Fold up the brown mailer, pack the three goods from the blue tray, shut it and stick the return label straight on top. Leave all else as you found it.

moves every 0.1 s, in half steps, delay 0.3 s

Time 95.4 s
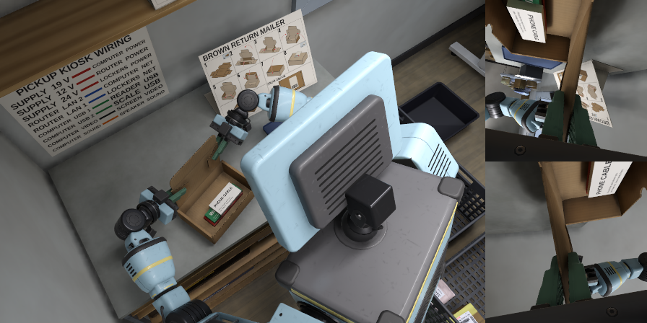C562 R457792412440548436578519441008e566772437 L436789385547548574423481561008e451774280

R505512506517504522500 L503512505517496522500
hold
hold
R503500505500500500505 L498504501
R519502527
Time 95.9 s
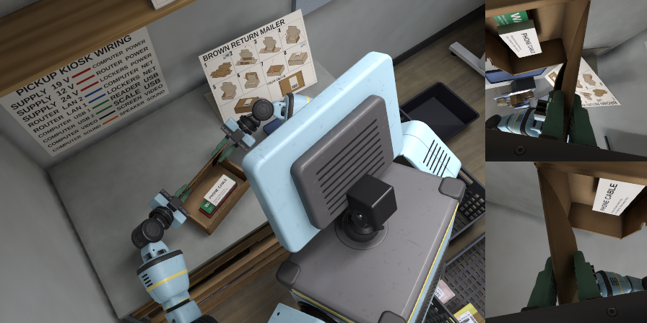C562 R459795413429543445570547446020e575776436 L437792386536543583431453555008e455780274

R539500553500500500505
R549500567
R552494559501500498487 L502506499501500502500
R556470531508506488500 L508512494511500512500
R559442505519510477489 L516518488519500522500
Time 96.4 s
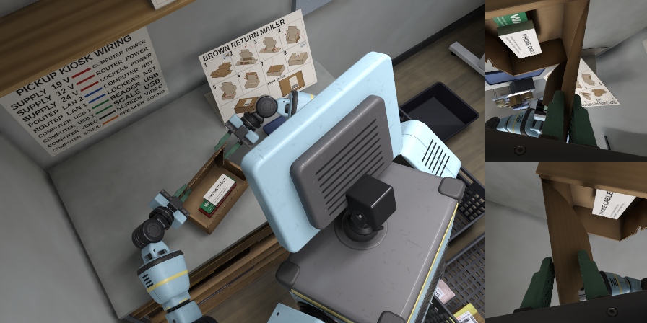C562 R465794420429543445570547446030e581774438 L437792386536543583430453554008e455780274

R553438482525512466500 L520524483523498530500
R546448470528514460491 L519526485523498530500
R538460463529516458500 L517526486519500527500
R529468458529518458500 L512522489517500522500
R496482443526516462500 L506514493511500514500
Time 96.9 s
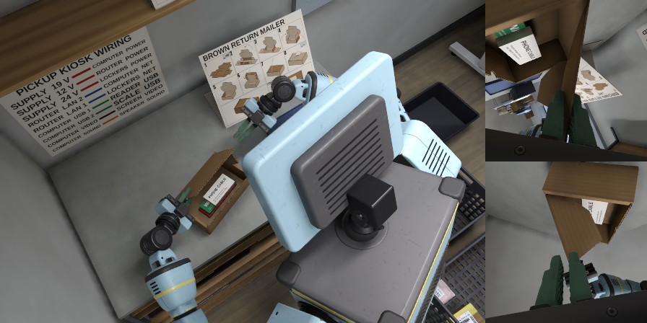C562 R480782423437567461575540447000e590758446 L441795383527536589442432545008e461788267

R466494425524514467500 L501508498
R449502412521512471500
R449504412521512471500
R449504412521510471500
R449504412521510471500e357464441
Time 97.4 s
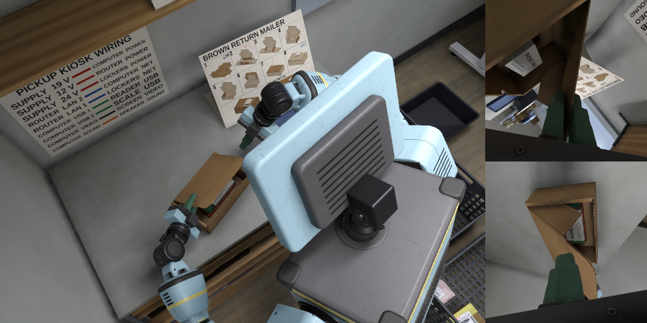C562 R479778409457589486578529445000e564755446 L443798382524531592450423539008e465791264

R451504411519512470500e368434438
R455502418518512474500e386422435
R471498450513506485500e432446455
Re478480483
hold
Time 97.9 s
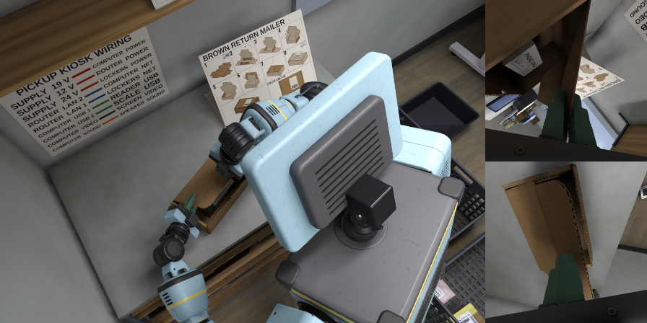C562 R466779385482598507578519441000e528743430 L443798382524531592450423539008e465791264

L500502500
hold
hold
R489522495500496500500
R482542491500492500500 L500500500
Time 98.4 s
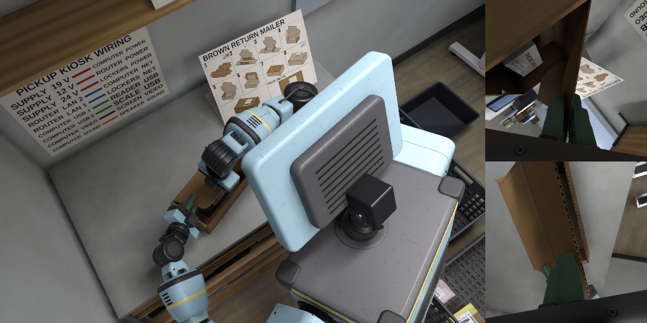C562 R463778381486598511578518440000e525740428 L443798382524531592450423539008e465791263

R494550486
R511550484
R527558479501500502500
R535566475505500506500
R522566483505498506500 L497494503502498499500
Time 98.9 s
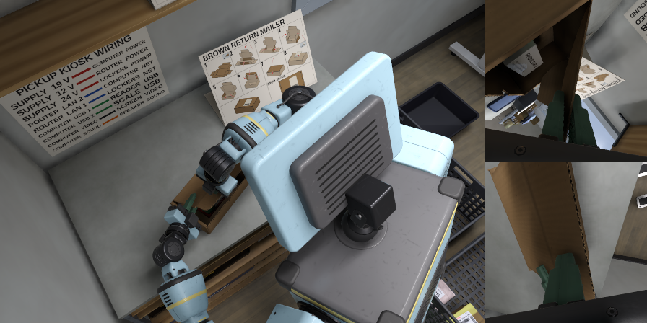C562 R462786379486598511580518443000e525745426 L443799381524532592450423539008e465791263

R500562500505498506500 L498494501504496499500
R486556511505500506500 L500496500506498502500
R481550513505500506500 L500498500507498504500
R481540515503500505500 L502500501509498505500
R483530516501500504500 L504502499509500505500
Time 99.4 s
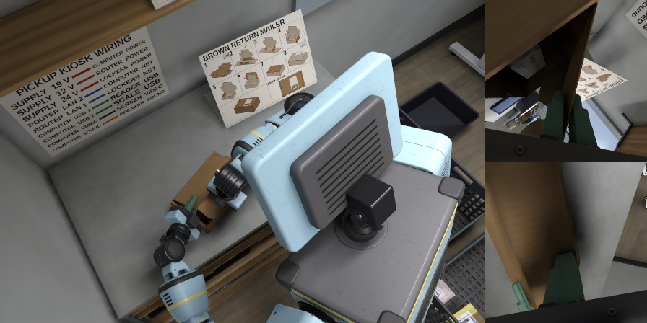C562 R465801376480597515579525444000e527753425 L443800381524532592452422539008e466792263

R486522513503500503500 L505504497507500506500
R489518509503502503500 L506506495507500506500
R496518505503502505500 L506510495509500511500
R502520501 L510516495511500514500
R504520499503500503500 L510518495512502516500
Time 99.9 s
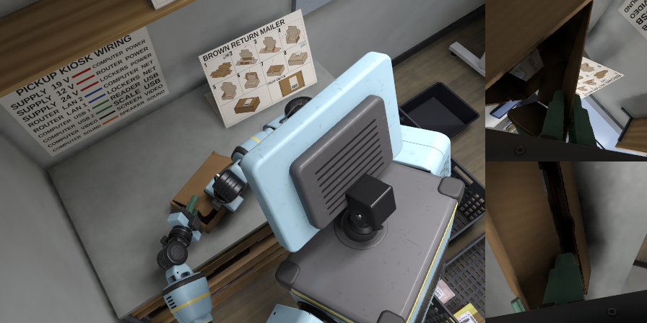C562 R461808379476595518578530445000e528755425 L444800381521527594457416534008e469794261

R505516497503500505500 L510518495512502516500
R507512496 L507520496511502514500
R507508496 L507520496509500511500
R507508496 L507518496507500510500
R508508494 L507518496507502510500
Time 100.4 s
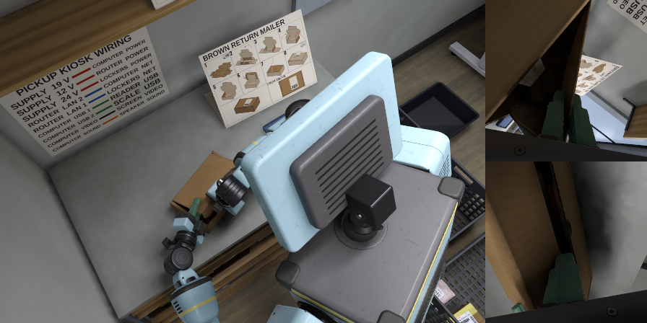C562 R462813379473594520577534446000e529758424 L445803380517520596469408525008e474797260

R506512495
R502514499 L503508497501502502500
R500514500
hold
R500512500
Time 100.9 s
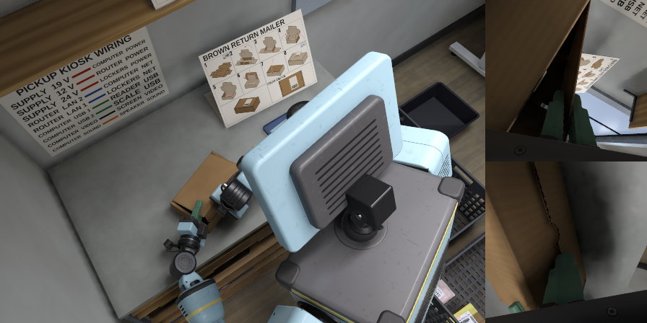C562 R464815378472594520577534446000e530760424 L446806379516516597477405520008e478799260

hold
L502504499501500498508
hold
R500514500 L500502494
L493496473500502500500
L490492449
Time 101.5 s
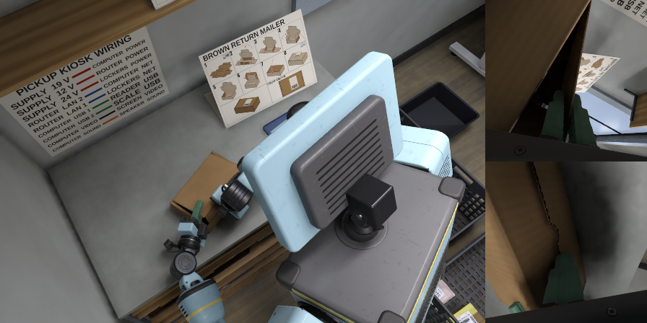C562 R464816378471594520576535446000e530760424 L447807379516516598477405519016e478800260

L487490438e496490443
L488492434
L486492433
L488490440496500499494
L492482464482494489500e465466448
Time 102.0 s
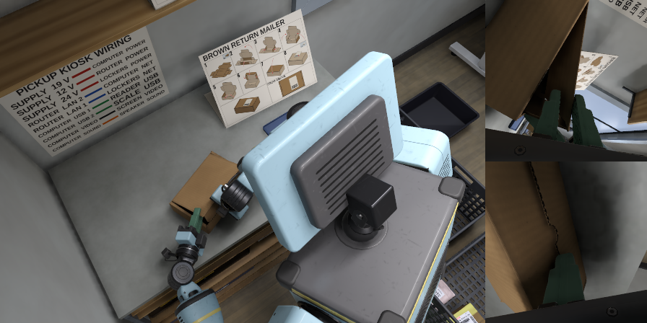C562 R463816378471594520576535446000e530760424 L445805369516516597477405519016e478798249

L494478486469490478500
R512498508502502499510e504492509 L496474499462486474491
R532474520507504504506e514482525 L496476505458484473500e450464506
R547454539514508510505 L499478512456484472500e457474531
R558454565522512519500 L506484531455482470500e454480564
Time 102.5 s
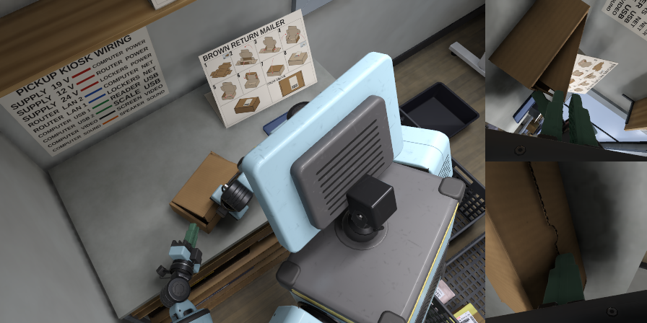C562 R464816378471594520576535446000e530759425 L443800358514529595466412532002e469789238

R563468589528518525507 L510490551451482467500e452478594
R568480603533520529500 L512498566449482466500e454476620
R567480607533520530506 L513496575449482468500
R567484605531520528500 L520504575449482466500
R567486605530518525500 L526506574451482467500
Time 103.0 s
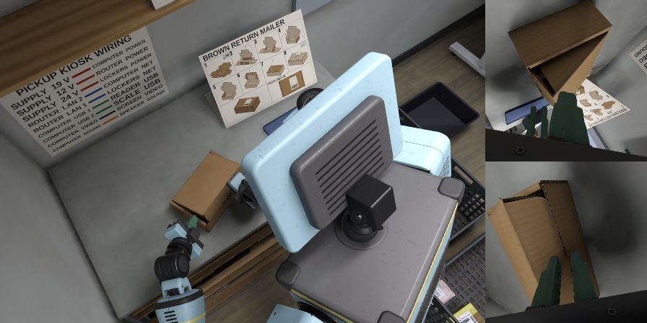C562 R478806394460582540563557447015e544754437 L444796366513562577439444556000e456783257

R565492607525514520500e591482537 L539516572453482469500
R564496608520512516504e600474536 L546524564459484476500
R563498610518510516500e604472528 L534530533475492484500
R564502608516510515500e607474519 L517534505
R563500606514510515500e605474510 L509534492
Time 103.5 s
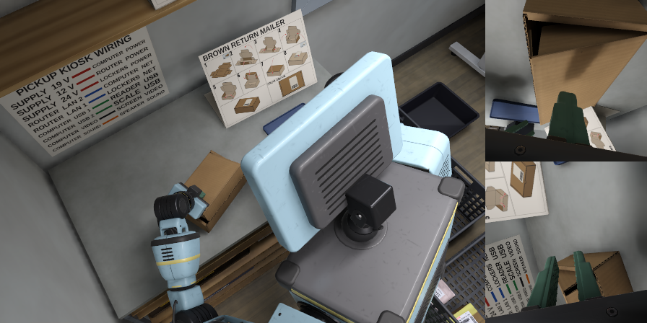C562 R497802426451556567537583458025e568751448 L452799388527586544418496558000e454773291

R563500606515508513504e599472504 L506534493
R564502608517508513500e590474497 L506540493
R565500605515510513500e583474493 L503536497
R574498582513508512500e579474488 L502534499
R587502553510506509500 L503534497
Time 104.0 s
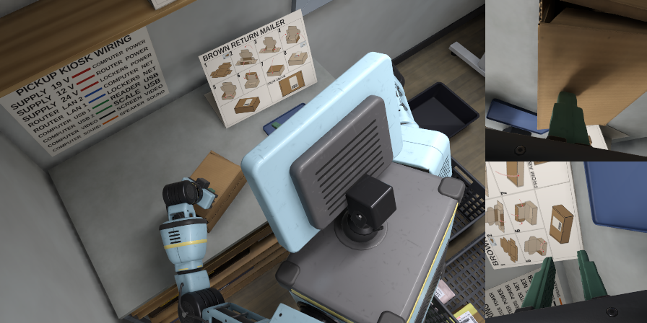C562 R514803455451538578522592469029e595744451 L456808388529587541418500557000e457776292

R603500518 L501520498
R615500490
R620500475502500501500
R621500473
R619504477500500500500
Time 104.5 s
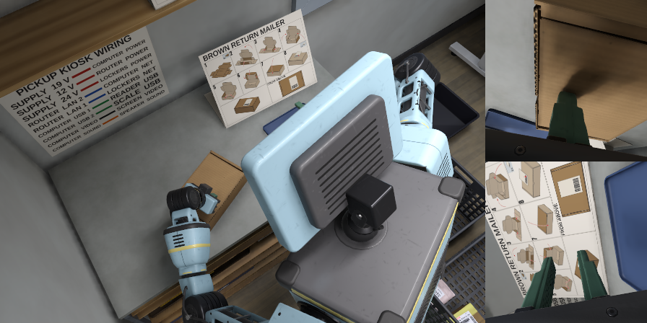C562 R536802466453530583515595474029e618735445 L456813388529586542418500557000e458778291

R620510483497500497500e567448457
R621520494495500496500e553448461
R608526500493500496500e531456474
R564518502
R520506502
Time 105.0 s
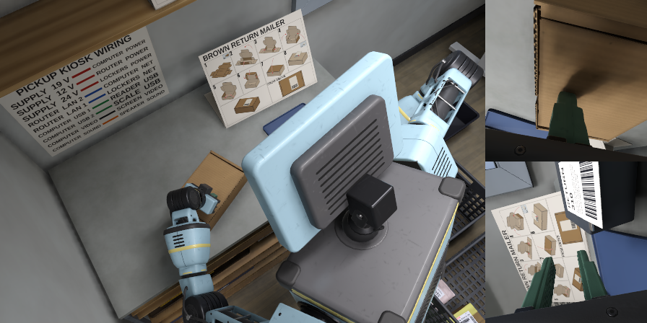C562 R569803460453531582516595473029e636723435 L456813388529586542418500557000e458778291

hold
hold
hold
hold
R498500501
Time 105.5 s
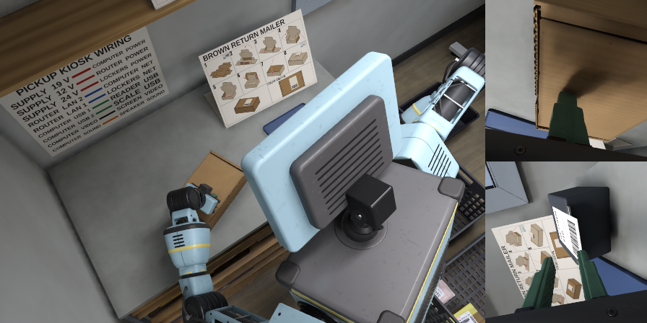C562 R581806460453534581517594471029e638719433 L456813388528586542418500557000e458778291

hold
R498500501
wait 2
R499504502 L499502498
R498520508503500503500 L487486494
R494534515507498504495 L471468492
R489532522507498504500 L456462495500498500500
R488522526504500501497 L444474498
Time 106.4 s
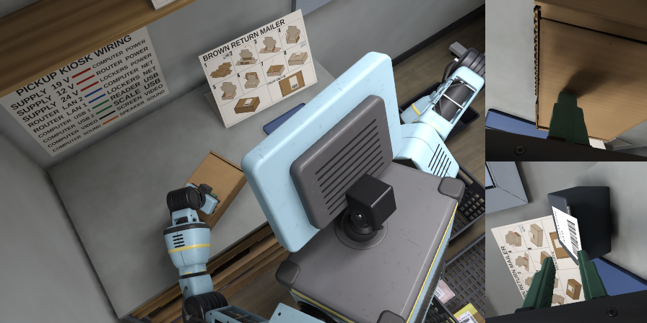C562 R580809462452532582516595472029e636722435 L454812387528587541418500557000e458778291

R487512530 L438484498
R487506530500500500479 L434484499500498500500
R492504519 L433486501
R499498504 L439488503
R504484493 L462494503
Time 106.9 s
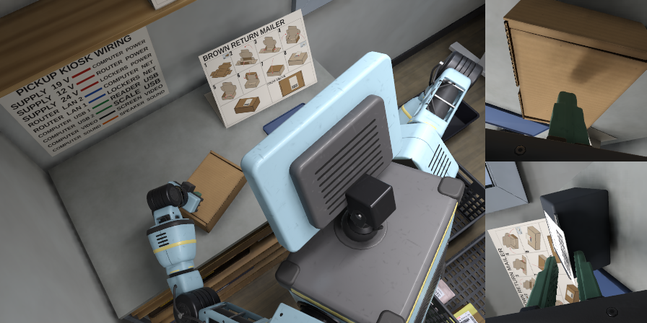C562 R577813468452529582515596475008e632727438 L440806386528587541417500556000e453770293

R509458484
R511440476 L501498498
R509442476
R506464487
hold
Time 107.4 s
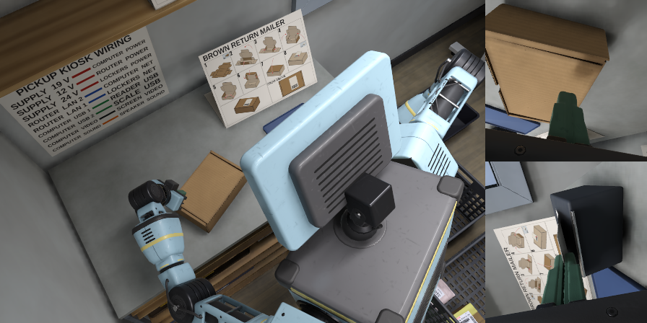C562 R578805466452529583515596475000e637720434 L432804387528587542417500556000e451766296

hold
hold
hold
hold
hold
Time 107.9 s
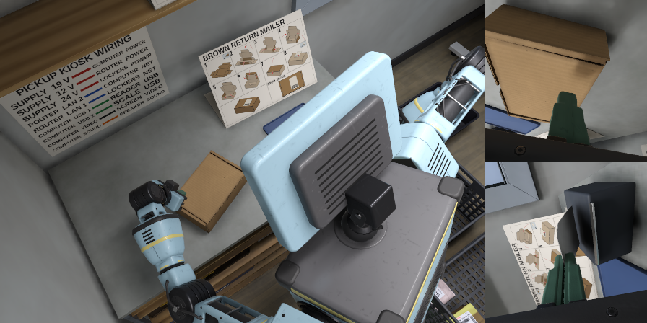C562 R579801465452529582515596475000e639716432 L432804386528587541417500555000e451766295

R502500499
hold
hold
hold
R449500504502494501500
R400500508501488502500
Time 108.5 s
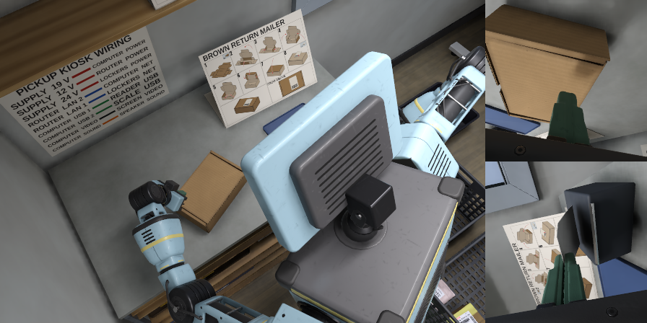C562 R579800464452529582515596475000e639716431 L432804386528587542417500555000e451766295

R376500510501486502500
R379500508502486501500
R381498507501486502500
R381498507501486502500
R382498505501484502500
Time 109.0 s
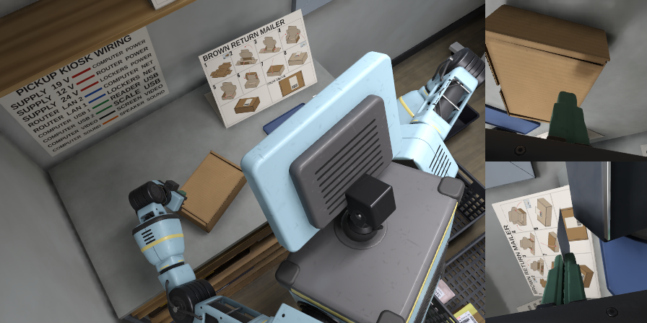C562 R552801466442527577516596478000e632725438 L432804386528587541417500555000e451766295

R384498497501484502500
R392500477501486502500
R403500455502486501500
R413500433502486501500e432536520
R420500416501488502500
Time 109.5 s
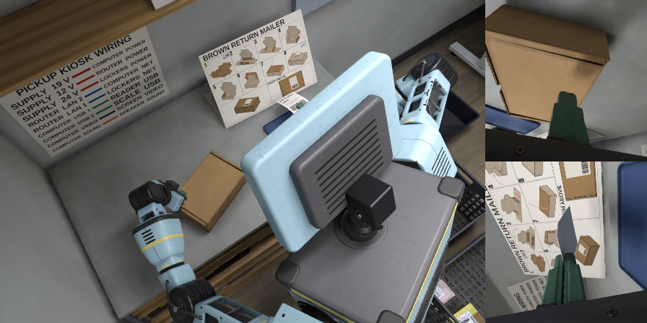C562 R522801464432525569517597482000e617737446 L432804386528587541417500555000e451766295

R420500410503488503500
R423504409501486502500
R423502409501486502500
R422500410501488502500e412544495
R422502410502488501500e407542489
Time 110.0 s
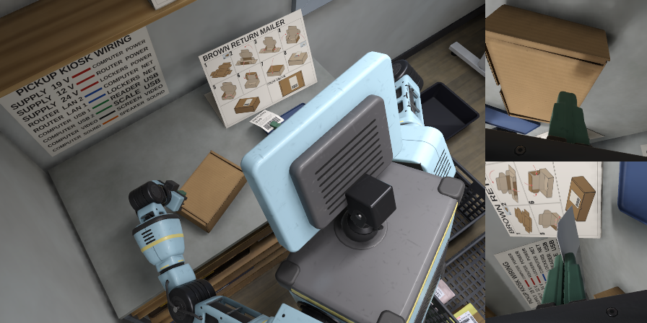C562 R500801442423522560517598486000e597749449 L432804386528587541417500555000e451766295

R420500410502486501500e409540482
R423500409501486502500e412540474
R423500409501486502500e411538470
R423502409501486502500e411536463
R422504410501488502500e413532456
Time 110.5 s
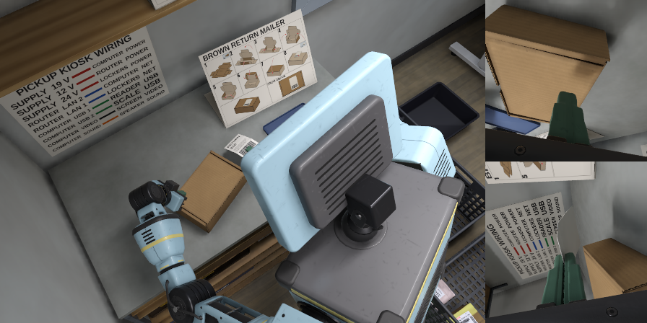C562 R481801419417520552516598489000e573761445 L432804386528587541417500556000e451765295

R424510411501490502500e416532446
R434520414e425534443
R462518445500496500500
hold
hold
